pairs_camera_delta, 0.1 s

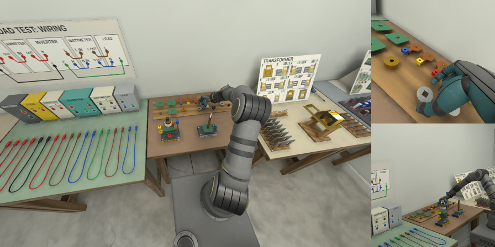R 99 -111 825, -37 67 65, -33 -74 58, 27, tips 13 12 105, 13 67 105, 5 37 63. Base. Head -10 52. Camera 614, 0 -61 -79

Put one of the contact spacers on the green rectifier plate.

position x=-3 y=+9 z=+15 rotation rx=+0.1 ry=+0.0 rz=+0.0 grip=+1 thumb thumb_x=+0 thumb_y=+0 thumb_z=+0 index index_x=+0 index_y=+0 index_z=+0 middle middle_x=+0 middle_y=+0 middle_z=+0 | base forward=+0 left=+0 turn_left=+0.0
